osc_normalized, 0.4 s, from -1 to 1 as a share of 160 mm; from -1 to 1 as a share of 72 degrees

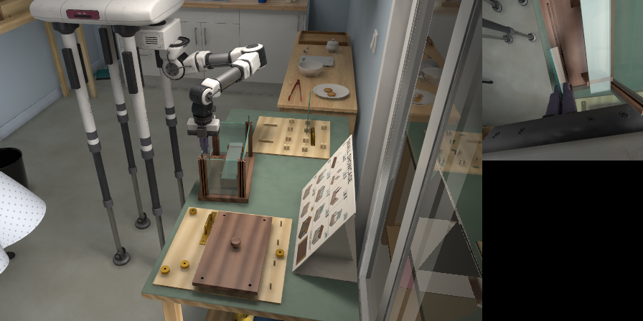R 467 -382 171, 0 1 -100, 99 10 0, 4. Base. Camera 873 -1618 965, -18 82 -55, 98 20 -1

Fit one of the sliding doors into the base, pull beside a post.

[0.006, -0.010, -0.009, 0.000, 0.000, 0.000, 1.00, 0.000, 0.000, 0.000]
